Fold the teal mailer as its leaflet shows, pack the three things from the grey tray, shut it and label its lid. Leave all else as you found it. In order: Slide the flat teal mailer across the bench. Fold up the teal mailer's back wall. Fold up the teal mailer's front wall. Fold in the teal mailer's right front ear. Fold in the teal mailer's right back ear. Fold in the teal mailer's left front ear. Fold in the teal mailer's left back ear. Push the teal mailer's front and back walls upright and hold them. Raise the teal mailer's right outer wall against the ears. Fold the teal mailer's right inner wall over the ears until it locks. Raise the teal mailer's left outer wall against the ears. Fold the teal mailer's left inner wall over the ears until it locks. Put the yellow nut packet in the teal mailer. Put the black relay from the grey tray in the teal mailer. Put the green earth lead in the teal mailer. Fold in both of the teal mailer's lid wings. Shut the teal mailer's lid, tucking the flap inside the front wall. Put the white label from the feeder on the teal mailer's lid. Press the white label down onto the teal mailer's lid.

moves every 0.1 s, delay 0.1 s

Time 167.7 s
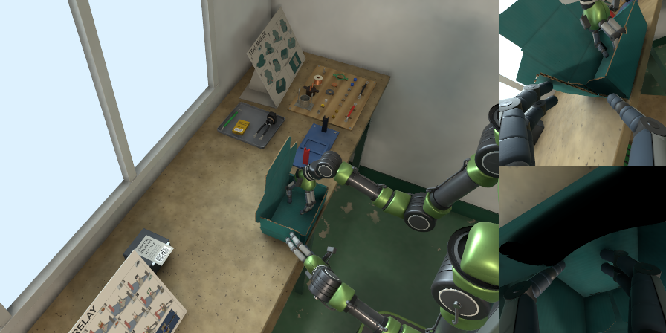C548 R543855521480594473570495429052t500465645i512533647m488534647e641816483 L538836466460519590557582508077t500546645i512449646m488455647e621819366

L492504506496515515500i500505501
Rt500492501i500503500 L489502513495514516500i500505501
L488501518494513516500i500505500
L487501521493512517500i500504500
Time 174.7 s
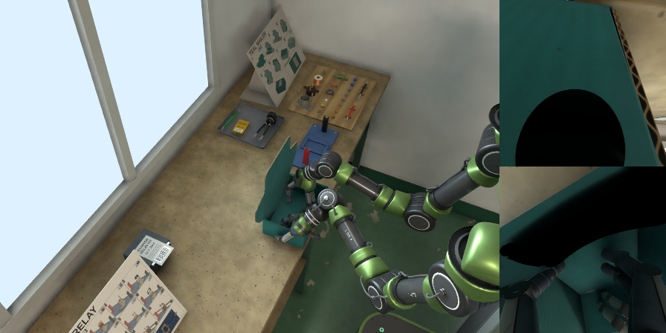C548 R543855522479594473570495429053t500465645i512535647m488534647e641815483 L525852489443578527457499410028t500521644i512473647m488478645e597811410

L500509501493500491500t500503501m500501501
Rt500486501 L498506498497500493500t500495499i500507498m500504499
Ri500501501 L497503495500500495500t500486495i500514496m500511497
L497500494503500497500t500480492i500518495m500515495
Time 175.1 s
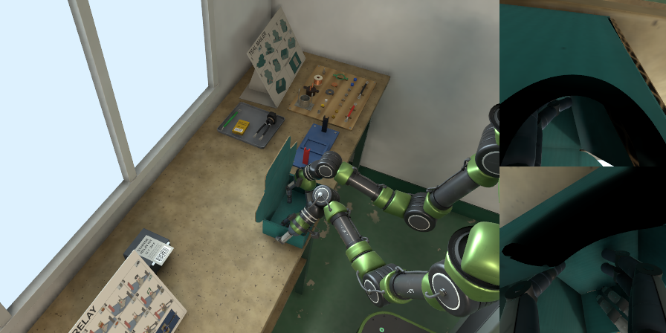C548 R543855522479594473570495429053t500465646i512536647m488534647e641816483 L526854488451584522457498410027t500520644i512474646m488479646e595809414

L497499495503500498500i500517495m500515495
R502514499 L497499495t500485494i500518494m500517494
Rt500485501i500500501 L498498495502499499500i500518495m500517495
L498497496503499499500t500487495m500517495
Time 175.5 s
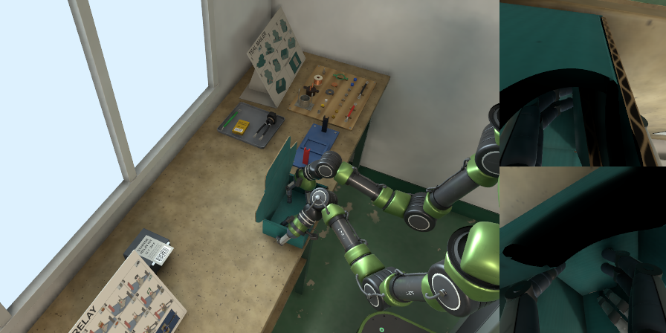C548 R543855522479594473570495429053t500465646i512536647m488534647e641816483 L525854487453585525456502410016t500513642i512480645m488482645e595810412

L499496498t500488495m500516495
L499495499503500500500t500488495i500512496m500516494
Rt500484501i500499501 L500494499503500500500t500488496m500515495
L500494499504500500500i500508498m500514495
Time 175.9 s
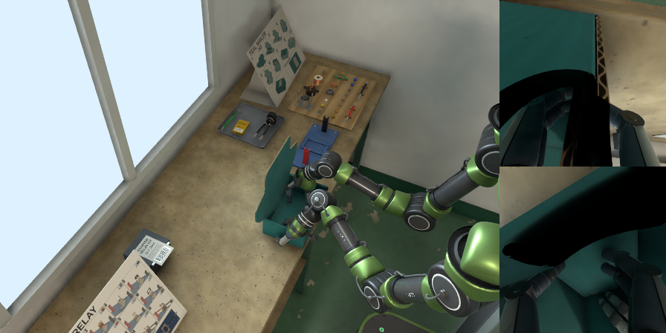C548 R543855522479594473570495429053t500465646i512536647m488534647e641816483 L525854486454585527457505410005t500509641i512488644m488487644e595811410

Lt500488495i500509497m500515494
Ri500499500 Lt500487494i500510497m500517493
Rt500484500 Li500511496m500518492
Lt500486494
Li500511496m500518492
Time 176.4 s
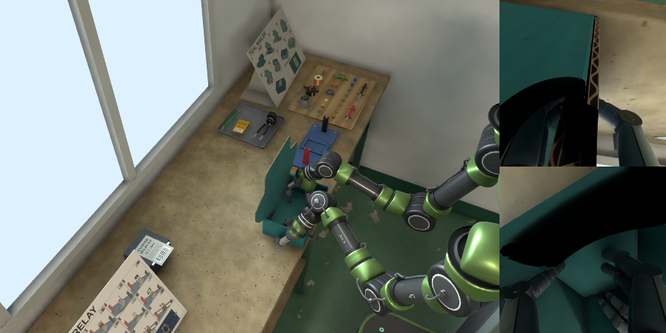C548 R543855521479594473570495429053t500465645i512535646m488534647e641816483 L525854486455584529457508410004t500509643i512488645m488487646e595811409

Ri500499501
Ri500499501 Lm500519491
Rt500485501
Ri500498501 Lt500489495i500509497m500515494
R501511500 L500498502t500496498i500503499m500505498
R501509500t500485502 L500500502500499501500t500501500i500499500m500499500
Lt500502500i500498500m500498500
R502509499t500493501m500499500 L501501501499500501500i500498500m500498500
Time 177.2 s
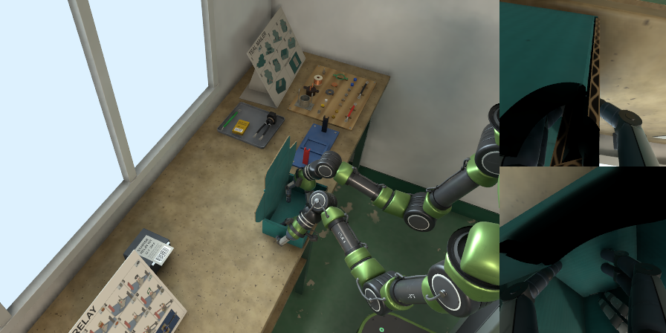C548 R543855522479594473570495429058t500459646i512534647m488534647e641816483 L525854486454584529457508410007t500510644i512486646m488486647e595811409

Rt500506499i500497499m500497499
Rt500513498i500495499m500494499 L501500500500500501500
Rt500516498i500494499m500493499 L500500501500500504500
L499500501500500507500
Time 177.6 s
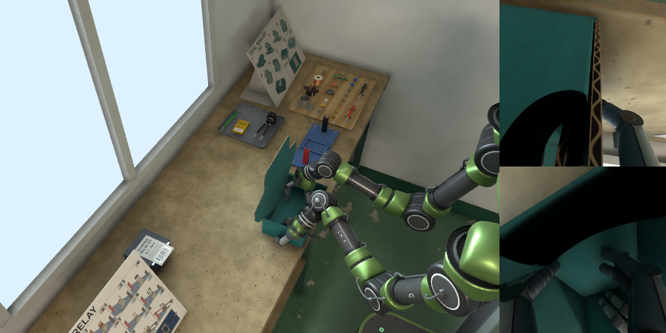C548 R542855522479594473570495429056t500460645i512534646m488531646e641816483 L525854487453584528457507410010t500511643i512485646m488484647e595811409

Rm500498500 L499500502500500510500i500502500
Rt500505500i500496500m500501500 L499500502501499511500
Rt500502500i500498500m500503500 L499501502501500509500t500500499
Rt500501501m500504501 L499503501501500507500
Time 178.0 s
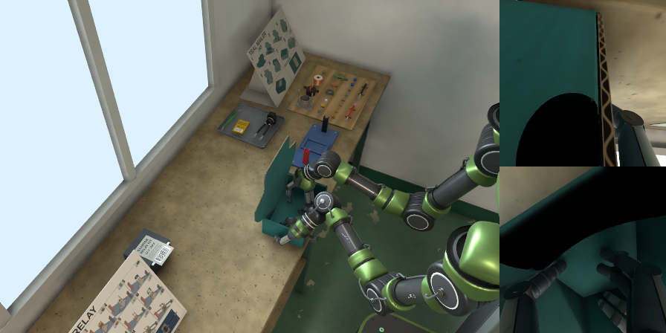C548 R543855522480594473570494428046t500468644i512533646m488528646e640815483 L524854487444578528457502410010t500511644i512486646m488484647e597812408

Rt500500501i500499501m500504501 L499505501501500506500
Rt500499501 L499505501501500506500i500500499
Ri500500501m500502500 L500506500
Rt500499501 L500506500501500503500
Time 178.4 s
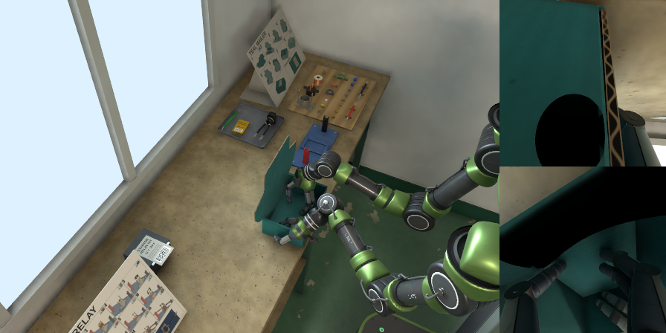C548 R543855522480594473570494428048t500467645i512532646m488532647e641815483 L523854488439574529457500410010t500512643i512486645m488484647e598812408

Rt500499501 Lt500498500
Rm500501500
Rt500498501i500501500
hold
Lt500498499
Rm500501500 L500507499t500499499i500499500m500499499
Ri500501501 L500509499502499504500
L500512499m500499500
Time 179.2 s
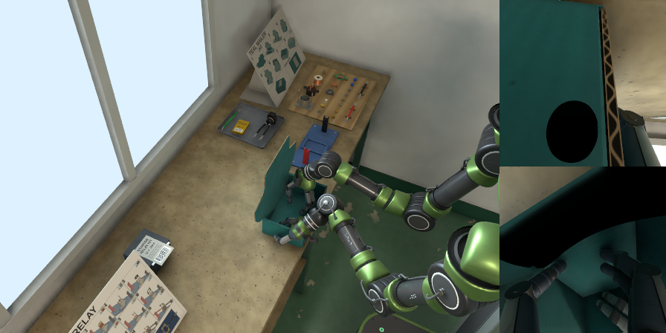C548 R543855522479594473570495429049t500467645i512533646m488533647e641815483 L523854488440574530456500410010t500512643i512486645m488484646e598812408

L500514499503499505500t500499500
L500516499504499505500
hold
hold
